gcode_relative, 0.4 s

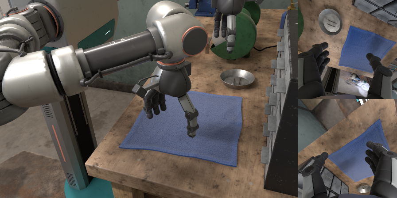R 509 -320 141, 0 0 -100, -88 47 0, 99, tips 0 -61 145, 23 56 146, 0 56 146, -23 56 146. L 582 16 215, 0 0 -100, 29 -96 0, 99, tips 0 61 146, 23 -56 147, 0 -56 147, -23 -56 147. Camera 673 -812 551, -34 76 -56, 93 36 -7

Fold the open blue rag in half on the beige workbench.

T1 G91 G1 X35.4 Y15.9 Z-7.4 A-0.1 B0.2 C6.3 S72.1
T1 M100 (thumb) 0.0 9.0 -0.1
T1 M100 (index) 0.0 -14.4 0.1
T1 M100 (middle) 0.0 -14.4 0.1
T1 M100 (ring) 0.0 -14.4 0.1
T2 G91 G1 X11.4 Y-8.9 Z-34.2 A-0.1 B0.1 C15.2 S73.7
T2 M100 (thumb) 0.0 -8.3 -0.7
T2 M100 (index) 0.0 12.8 0.0
T2 M100 (middle) 0.0 12.8 0.0
T2 M100 (ring) 0.0 12.8 0.0
